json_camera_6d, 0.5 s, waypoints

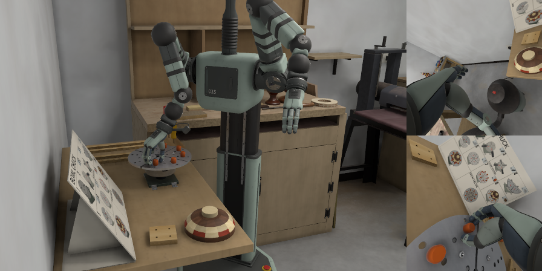R -179 96 1400, 0 95 33, -78 20 -59, 32, tips 13 17 104, 20 61 105, 5 62 106, -8 34 54. L 257 -23 1139, 0 95 32, 28 -31 91, 81, tips 13 31 88, 18 -110 90, 4 -111 90, -11 -111 88. Base. Camera 654, 1 -95 -32
{"right": {"position": [-0.179, 0.096, 1.400], "rotation": [0.628, 0.256, -0.735, -0.779, 0.201, -0.594], "gripper": 0.032, "thumb": [0.013, 0.017, 0.104], "index": [0.020, 0.061, 0.105], "middle": [0.005, 0.062, 0.106], "ring": [-0.008, 0.034, 0.054]}, "left": {"position": [0.257, -0.023, 1.139], "rotation": [-0.960, -0.089, 0.266, 0.281, -0.306, 0.910], "gripper": 0.081, "thumb": [0.013, 0.031, 0.088], "index": [0.018, -0.110, 0.090], "middle": [0.004, -0.111, 0.090], "ring": [-0.011, -0.111, 0.088]}, "base": [0.000, 0.000, 0.000]}

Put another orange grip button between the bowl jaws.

{"right": {"position": [-0.179, 0.083, 1.396], "rotation": [0.627, 0.257, -0.735, -0.779, 0.201, -0.594], "gripper": 0.033, "thumb": [0.013, 0.016, 0.104], "index": [0.020, 0.061, 0.105], "middle": [0.005, 0.062, 0.105], "ring": [-0.008, 0.034, 0.056]}, "left": {"position": [0.257, -0.023, 1.139], "rotation": [-0.960, -0.088, 0.267, 0.281, -0.305, 0.910], "gripper": 0.081, "thumb": [0.013, 0.031, 0.088], "index": [0.018, -0.111, 0.090], "middle": [0.004, -0.110, 0.091], "ring": [-0.011, -0.111, 0.088]}, "base": [0.000, 0.000, 0.000]}
